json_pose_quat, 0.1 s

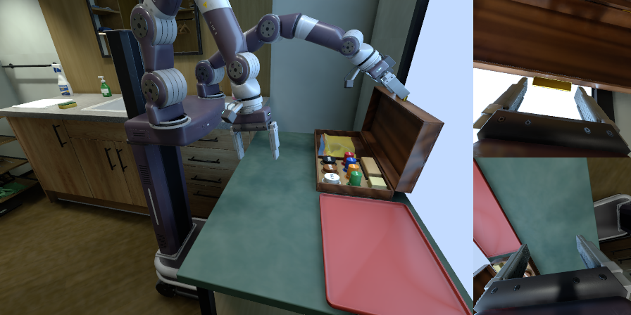R 356 -258 159, 16 -3 -99, -97 17 -16, 92. L 768 69 271, 75 -1 -66, 2 100 0, 93. Base. Camera 453 -807 431, -25 86 -45, 97 26 -4
{"right": {"position": [0.356, -0.258, 0.159], "rotation": [0.053, -0.641, 0.763, -0.063], "gripper": 0.092}, "left": {"position": [0.768, 0.069, 0.271], "rotation": [0.414, 0.010, 0.910, -0.003], "gripper": 0.093}, "base": [0.000, 0.000, 0.000]}

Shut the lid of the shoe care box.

{"left": {"position": [0.772, 0.068, 0.268]}}
